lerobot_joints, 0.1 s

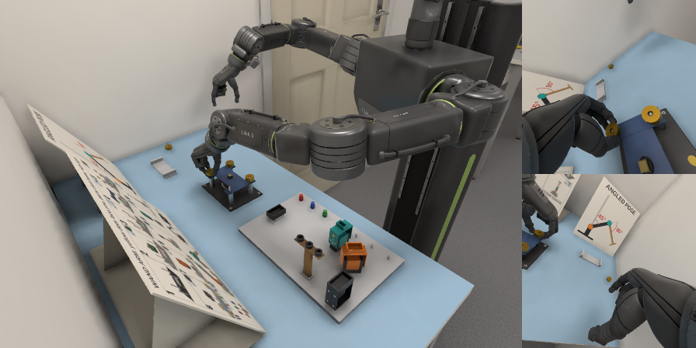R joints 117 83 -109 123 73 -67 43, 473 -341 151, 0 0 -100, 100 0 0, 42, tips 13 2 105, 12 76 106, 5 37 62, -8 34 56, -18 33 50. L joints 90 10 -99 77 79 -45 22, 574 -101 52, 0 0 -100, -63 78 0, 15, tips 12 -27 104, 21 -55 105, 5 -55 105, -8 -35 47, -18 -35 42. Torso joints 568. Base. Camera 634 656 557, -21 -79 -57, -96 29 -4
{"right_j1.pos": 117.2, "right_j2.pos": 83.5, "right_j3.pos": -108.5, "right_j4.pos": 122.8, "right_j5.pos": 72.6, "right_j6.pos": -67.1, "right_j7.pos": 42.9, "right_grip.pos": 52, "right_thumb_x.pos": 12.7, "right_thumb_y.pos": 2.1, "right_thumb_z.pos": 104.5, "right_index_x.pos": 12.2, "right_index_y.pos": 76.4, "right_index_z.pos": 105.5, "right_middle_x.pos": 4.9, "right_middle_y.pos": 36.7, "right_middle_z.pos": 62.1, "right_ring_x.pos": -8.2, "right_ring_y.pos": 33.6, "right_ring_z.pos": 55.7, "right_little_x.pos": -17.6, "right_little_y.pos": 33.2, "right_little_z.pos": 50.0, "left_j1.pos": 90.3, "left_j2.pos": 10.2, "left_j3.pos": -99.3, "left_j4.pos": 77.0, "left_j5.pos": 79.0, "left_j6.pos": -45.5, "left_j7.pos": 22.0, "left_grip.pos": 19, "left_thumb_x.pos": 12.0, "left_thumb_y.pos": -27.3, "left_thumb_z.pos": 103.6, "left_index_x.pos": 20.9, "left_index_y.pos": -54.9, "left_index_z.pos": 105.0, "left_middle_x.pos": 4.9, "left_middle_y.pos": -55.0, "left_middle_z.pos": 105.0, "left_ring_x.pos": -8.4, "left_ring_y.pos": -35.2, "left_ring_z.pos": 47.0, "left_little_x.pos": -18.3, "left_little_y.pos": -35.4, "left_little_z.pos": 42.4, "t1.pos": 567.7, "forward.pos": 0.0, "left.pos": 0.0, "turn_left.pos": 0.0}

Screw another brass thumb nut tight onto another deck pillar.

{"right_j1.pos": 117.2, "right_j2.pos": 83.5, "right_j3.pos": -108.5, "right_j4.pos": 123.0, "right_j5.pos": 72.5, "right_j6.pos": -67.2, "right_j7.pos": 42.9, "right_grip.pos": 52, "right_thumb_x.pos": 12.6, "right_thumb_y.pos": 2.1, "right_thumb_z.pos": 104.5, "right_index_x.pos": 12.2, "right_index_y.pos": 76.6, "right_index_z.pos": 105.5, "right_middle_x.pos": 4.9, "right_middle_y.pos": 36.8, "right_middle_z.pos": 61.7, "right_ring_x.pos": -8.3, "right_ring_y.pos": 33.5, "right_ring_z.pos": 55.6, "right_little_x.pos": -17.4, "right_little_y.pos": 33.3, "right_little_z.pos": 50.1, "left_j1.pos": 87.1, "left_j2.pos": 10.6, "left_j3.pos": -94.4, "left_j4.pos": 72.2, "left_j5.pos": 91.1, "left_j6.pos": -46.7, "left_j7.pos": -3.5, "left_grip.pos": 0, "left_thumb_x.pos": 17.0, "left_thumb_y.pos": -52.3, "left_thumb_z.pos": 91.6, "left_index_x.pos": 17.9, "left_index_y.pos": -39.2, "left_index_z.pos": 99.0, "left_middle_x.pos": 4.4, "left_middle_y.pos": -37.9, "left_middle_z.pos": 96.9, "left_ring_x.pos": -8.4, "left_ring_y.pos": -36.2, "left_ring_z.pos": 47.0, "left_little_x.pos": -18.0, "left_little_y.pos": -35.4, "left_little_z.pos": 42.2, "t1.pos": 567.8, "forward.pos": 0.1, "left.pos": 0.0, "turn_left.pos": 0.0}
